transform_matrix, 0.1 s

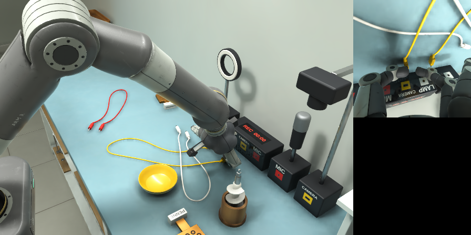R 716 88 26, 37 31 -88, -19 95 26, 14, tips 0 -19 156, 30 125 157, 0 18 160, -30 122 159. Base. Camera 317 -575 689, 28 77 -57, 94 -34 0
matrix: -0.909 -0.187 0.372 0.716 -0.069 0.949 0.309 0.088 -0.411 0.255 -0.875 0.026; gripper: 0.014; thumb: 0.000 -0.019 0.156; index: 0.030 0.125 0.157; middle: 0.000 0.018 0.160; ring: -0.030 0.122 0.159
base: 0.000 0.000 0.000

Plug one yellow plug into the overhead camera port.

matrix: -0.908 -0.189 0.373 0.713 -0.077 0.953 0.295 0.096 -0.411 0.239 -0.880 0.023; gripper: 0.017; thumb: 0.000 -0.022 0.159; ring: -0.030 0.125 0.156
